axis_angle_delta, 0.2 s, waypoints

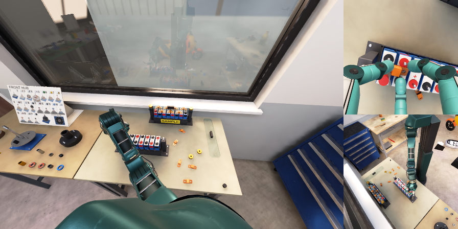R 258 504 1009, 30 8 -95, 28 -96 1, 26, tips 0 -21 152, 18 11 152, -18 11 152. Base. Head 34 46. Camera 96 46 1571, 57 39 -72, 56 -83 0

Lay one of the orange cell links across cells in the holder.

position: -0.7 -0.3 -0.4; rotation: 0.13 0.58 -0.80 16.9; gripper: 2.6; thumb: 0.0 0.0 0.0; index: 0.0 0.0 0.0; middle: 0.0 0.0 0.0
base: 0.0 0.0 0.0
